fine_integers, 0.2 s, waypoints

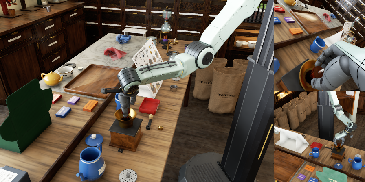R 679 58 186, 0 0 -100, -19 -98 0, 35, tips 19 29 149, 31 82 150, 8 83 150, -13 48 80. Base. Camera 821 919 817, -19 -83 -52, -97 22 0
67919,5752,18585,-31256,2965,-6,3483,1941,2859,14915,3087,8221,14999,828,8283,15006,-1335,4838,7955,0,0,0

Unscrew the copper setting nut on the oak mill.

67846,5712,18574,-31257,2961,-9,3192,1937,2792,14803,3086,7852,14997,828,7986,15008,-1338,4837,7966,-19,0,1
